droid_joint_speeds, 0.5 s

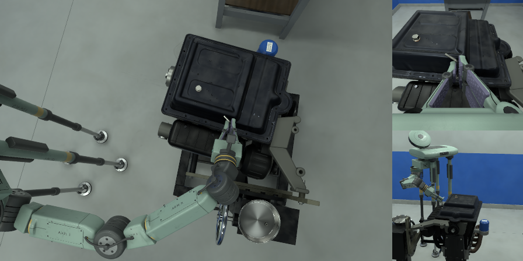R joints -38 92 -67 50 -63 70 -48, 404 734 1028, -57 59 -58, 72 70 0, 4. Torso joints 617. Camera 476 552 1885, -14 9 -99, 56 83 0

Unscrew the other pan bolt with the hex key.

[0.37, 0.41, -0.61, 1.06, -0.93, -0.88, 2.18, 1.00, 0.000]
